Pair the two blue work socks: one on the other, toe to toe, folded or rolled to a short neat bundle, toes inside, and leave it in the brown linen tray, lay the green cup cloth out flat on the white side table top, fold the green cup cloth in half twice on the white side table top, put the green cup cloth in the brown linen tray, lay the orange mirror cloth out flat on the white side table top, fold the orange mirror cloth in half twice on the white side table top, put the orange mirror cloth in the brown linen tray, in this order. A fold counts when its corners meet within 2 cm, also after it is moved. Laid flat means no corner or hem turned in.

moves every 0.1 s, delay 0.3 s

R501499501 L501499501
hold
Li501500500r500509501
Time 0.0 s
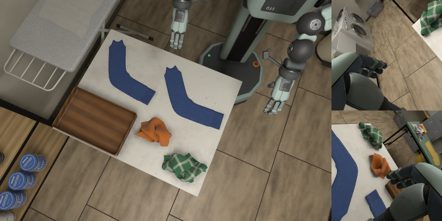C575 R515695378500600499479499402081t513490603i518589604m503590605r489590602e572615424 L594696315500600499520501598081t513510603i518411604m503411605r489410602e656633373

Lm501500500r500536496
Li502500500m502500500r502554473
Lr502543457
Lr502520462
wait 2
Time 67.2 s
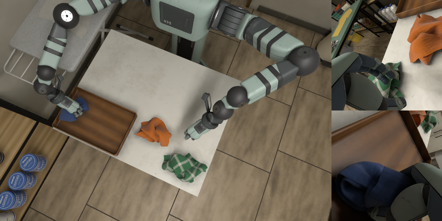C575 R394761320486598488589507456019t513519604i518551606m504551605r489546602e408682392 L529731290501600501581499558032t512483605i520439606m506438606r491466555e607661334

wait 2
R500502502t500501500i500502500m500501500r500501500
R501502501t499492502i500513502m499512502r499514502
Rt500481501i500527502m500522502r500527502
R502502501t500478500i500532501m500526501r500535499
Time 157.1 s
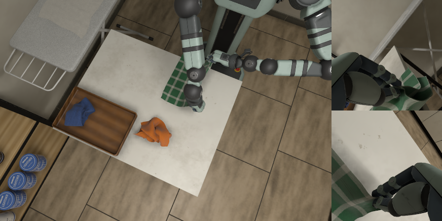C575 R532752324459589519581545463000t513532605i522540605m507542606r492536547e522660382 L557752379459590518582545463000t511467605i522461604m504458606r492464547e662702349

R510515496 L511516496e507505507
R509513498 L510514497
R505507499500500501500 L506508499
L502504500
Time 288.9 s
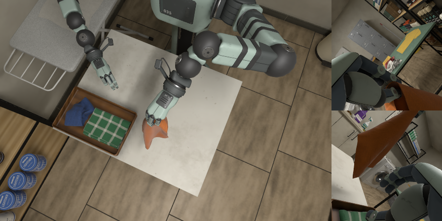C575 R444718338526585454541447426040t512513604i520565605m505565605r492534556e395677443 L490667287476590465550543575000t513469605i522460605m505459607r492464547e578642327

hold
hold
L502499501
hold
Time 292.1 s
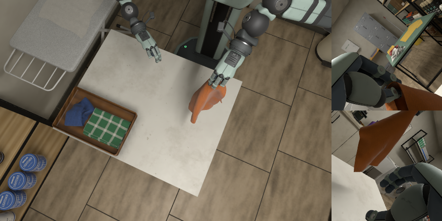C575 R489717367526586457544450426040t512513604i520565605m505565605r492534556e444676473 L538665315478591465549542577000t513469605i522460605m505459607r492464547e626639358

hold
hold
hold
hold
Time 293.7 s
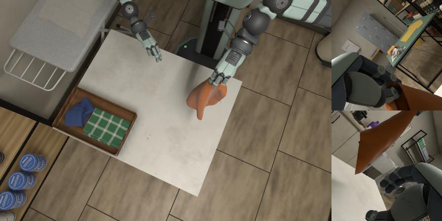C575 R490716368526586457544450426040t512513604i520565605m505565605r492534556e444676473 L539665316478591464548542577000t513469605i522460605m505459607r492464547e626639358

hold
hold
hold
hold
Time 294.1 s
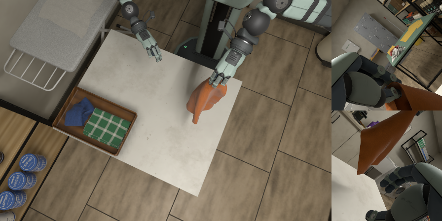C575 R490716368526586457544450426040t512513604i520565605m505565605r492534556e444676473 L539665316478591464548542577000t513469605i522460605m505459607r492464547e626639358

hold
hold
hold
hold
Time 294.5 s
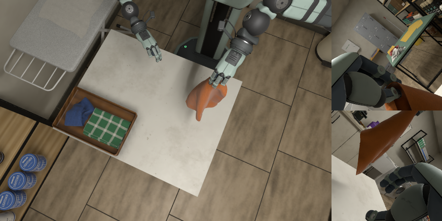C575 R490716368526586457544450426040t512513604i520565605m505565605r492534556e444676473 L539665316478591464548542577000t513469605i522460605m505459607r492464547e626639358

hold
hold
hold
hold
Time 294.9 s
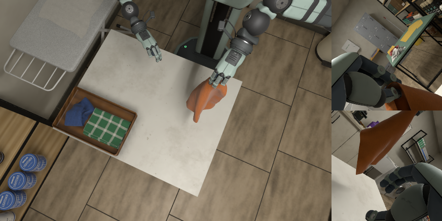C575 R490716368526586457544450426040t512513604i520565605m505565605r492534556e444676473 L539665316478591464548542577000t513469605i522460605m505459607r492464547e626639358

hold
hold
hold
hold
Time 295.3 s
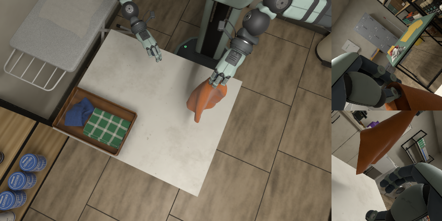C575 R490716368526586457544450426040t512513604i520565605m505565605r492534556e444676473 L539665316478591464548542577000t513469605i522460605m505459607r492464547e626639358

hold
hold
hold
hold
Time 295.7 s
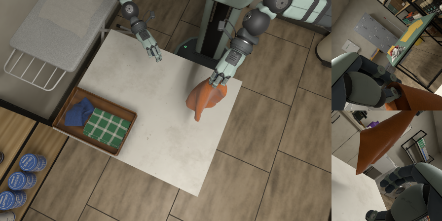C575 R490716368526586457544450426040t512513604i520565605m505565605r492534556e444676473 L539665316478591464548542577000t513469605i522460605m505459607r492464547e626639358

hold
hold
hold
hold
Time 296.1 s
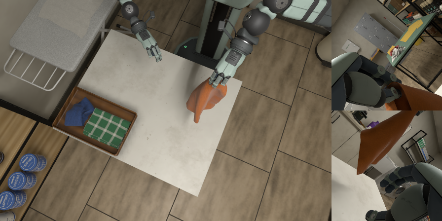C575 R490716368526586457544450426040t512513604i520565605m505565605r492534556e444676473 L539665316478591464548542577000t513469605i522460605m505459607r492464547e626639358

hold
hold
hold
hold
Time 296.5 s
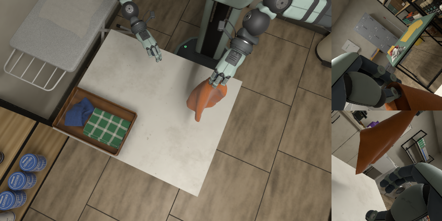C575 R490716368526586457544450426040t512513604i520565605m505565605r492534556e444676473 L539665316478591464548542577000t513469605i522460605m505459607r492464547e626639358

hold
hold
hold
hold
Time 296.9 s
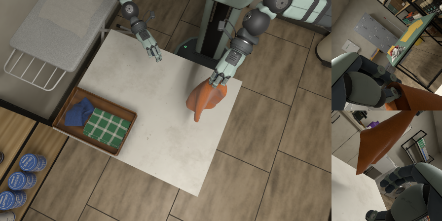C575 R490716368526586457544450426040t512513604i520565605m505565605r492534556e444676473 L539665316478591464548542577000t513469605i522460605m505459607r492464547e626639358

hold
hold
hold
hold
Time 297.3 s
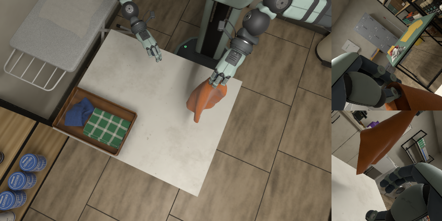C575 R490716368526586457544450426040t512513604i520565605m505565605r492534556e444676473 L539665316478591464548542577000t513469605i522460605m505459607r492464547e626639358

hold
hold
hold
R502502504499500500500 L499502504
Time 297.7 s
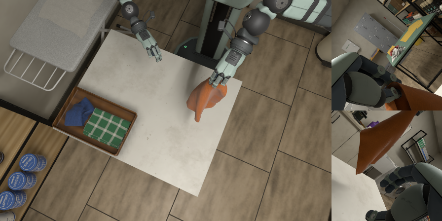C575 R490716368526586457544450426040t512513604i520565605m505565605r492534556e444676473 L539665316478591464548542577000t513469605i522460605m505459607r492464547e626639358

R503506507498500499500 L497504508e496496502
R503509510498501499500 L495507511e496492504
R503510511498501499500 L494507512e495489505
R503510511498501499500 L493507513e494490505
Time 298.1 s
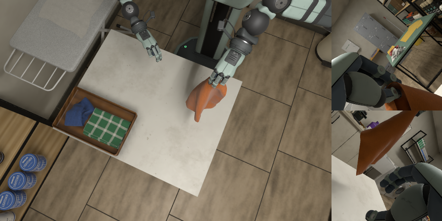C575 R491717369526586456544448426040t512513604i520565605m505565605r492534556e444677474 L538666317478591464548542577000t513469605i522460605m505459607r492464547e625639358

R504511512497500498500 L493508513e492492504
R505514514497500498500 L492511515e489492504
R505517517496501498500 L490512518e487490505
R505518518496501498500 L489513520e484492504
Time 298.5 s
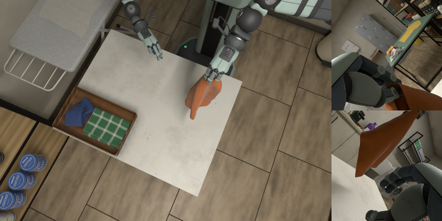C575 R491722373528584453542445428040t512513604i520565605m505565605r492534556e445678478 L535669322478591464548542577000t513469605i522460605m505459607r492464547e623634360

R505517517496501498500 L489512519e484492505
R504514514497501498500 L491510515e485490507
R504512512497501499500 L494509512e488493505
R504511511497500499500 L495508511e488496503
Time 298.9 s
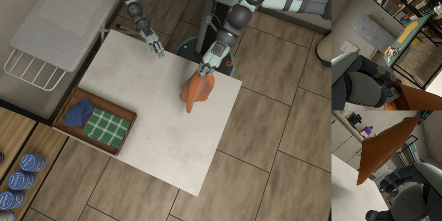C575 R493729380530580448539440430040t512513604i520565605m505565605r492534556e446680483 L530674330478591464548542577000t513469605i522460605m505459607r492464547e617630363

R505510510498500499500 L495508512e488495505
R503508509498501499500 L495506510e489493507
R503506507498501499500 L496504508e492493506
R502503504 L499502505
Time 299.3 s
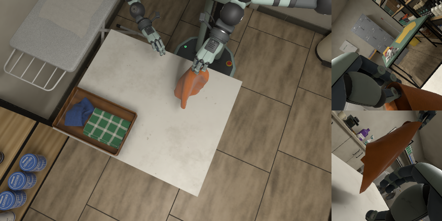C575 R494734384531577445538437432040t512513604i520565605m505565605r492534556e447681485 L527678335478591464548542577000t513469605i522460605m505459607r492464547e612627365

hold
hold
hold
hold
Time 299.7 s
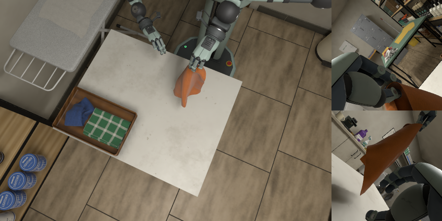C575 R494736386531576443536435433040t512513604i520565605m505565605r492534556e447681486 L525679337477591464548542577000t513469605i522460605m505459607r492464547e609625367

hold
hold
hold
hold
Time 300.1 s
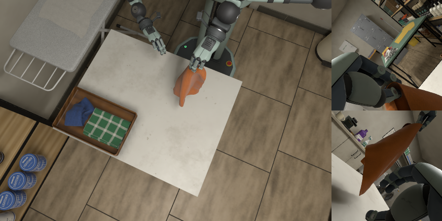C575 R495736386531576443536435433040t512513604i520565605m505565605r492534556e447681486 L525680337478591464548542577000t513469605i522460605m505459607r492464547e609625367

hold
hold
hold
hold
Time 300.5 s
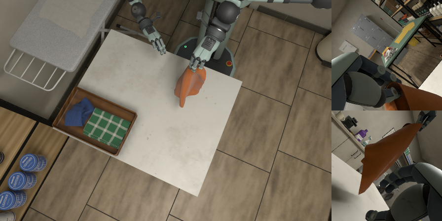C575 R495736386531576443536435433040t512513604i520565605m505565605r492534556e447681486 L525680337478591464549542577000t513469605i522460605m505459607r492464547e609625367

hold
hold
hold
hold
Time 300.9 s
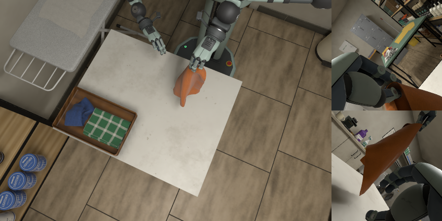C575 R495736386531576443536435433040t512513604i520565605m505565605r492534556e447681486 L525680337478591464548542577000t513469605i522460605m505459607r492464547e609625367

hold
hold
hold
hold
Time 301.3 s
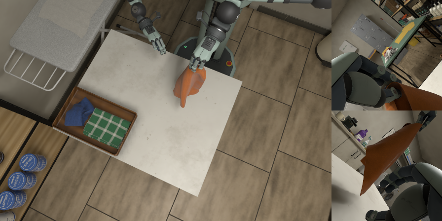C575 R495736386531576443536435433040t512513604i520565605m505565605r492534556e447681486 L525680337478591464548542577000t513469605i522460605m505459607r492464547e609625367

hold
hold
hold
hold
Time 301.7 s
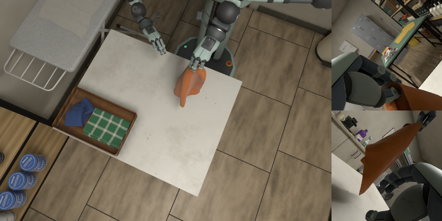C575 R495736386531576443536435433040t512513604i520565605m505565605r492534556e447681486 L525680337478591464548542577000t513469605i522460605m505459607r492464547e609625367

hold
hold
hold
hold
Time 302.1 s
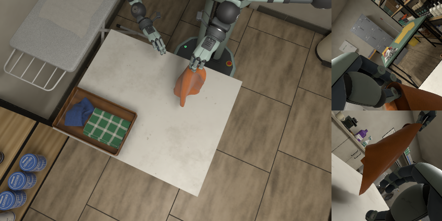C575 R495736386531576443536435433040t512513604i520565605m505565605r492534556e447681486 L525680337478591464548542577000t513469605i522460605m505459607r492464547e609625367

hold
hold
hold
hold
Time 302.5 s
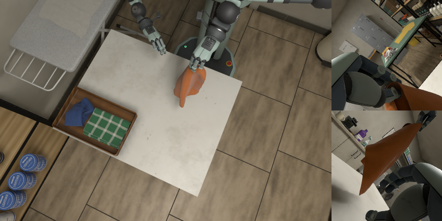C575 R495736386531576443536435433040t512513604i520565605m505565605r492534556e447681486 L525680337478591464548542577000t513469605i522460605m505459607r492464547e609625367

hold
hold
hold
hold
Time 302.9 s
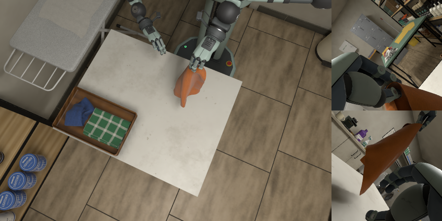C575 R495736386531576443536435433040t512513604i520565605m505565605r492534556e447681486 L525680337478591464548542577000t513469605i522460605m505459607r492464547e609625367

hold
L497509499500499500500
L493519497
R501500501 L489527494500498500500
L487529492501497500500
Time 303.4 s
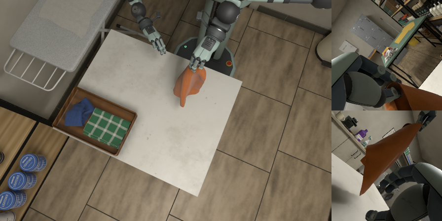C575 R495736386531576443536435433040t512513604i520565605m505565605r492534556e447681486 L525681336478591464548542577000t513469605i522460605m505459607r492464547e608626367

L487530491
L488529489501498500500
L488528487
L487527486501499499500
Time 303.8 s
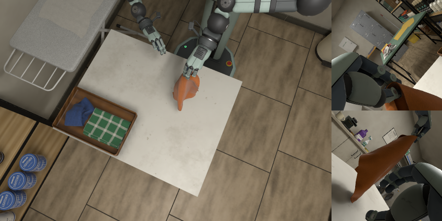C575 R494736386531576443536435433040t512513604i520565605m505565605r492534556e447681486 L519693333479591464546541579000t513469605i522460605m505459607r492464547e599631364

R503500500 L487527486502499499500
R505502499500501499500 L487527486502499499500e485523493
R510505498500503498500 L487526484502499500500
R515508496499505497500 L487526483502498500500
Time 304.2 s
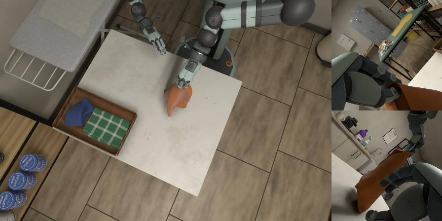C575 R495736386531576443536435433040t512513604i520565605m505565605r492534556e447681486 L513705327481592466545539580000t513469605i522460605m505459607r492464547e592639361

R520512495499507496500 L487525483502498499500
R524515493498509494500 L486525483502499499500
R527518492498511494500 L486524482503499499500
R528518492498511494500 L487523483503499499500
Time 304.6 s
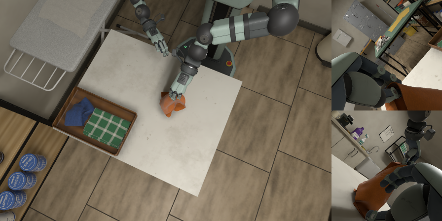C575 R500740384530574440529433432040t512513604i520565605m505565605r492534556e446686480 L507716320483593468543536583000t513469605i522460605m505459607r492464547e586648360

R525515493498509495500 L490519486502499499500
R520512495498507496500 L492515489501499499500
R511506498498504499500 L497507495
hold
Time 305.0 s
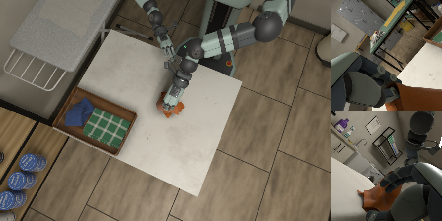C575 R511747380528570434513429430040t512513604i520565605m505565605r492534556e448700467 L501726312486595472543532585000t513469605i522460605m505459607r492464547e579657360

L501498501500500501500
R502499501500500500500
hold
hold
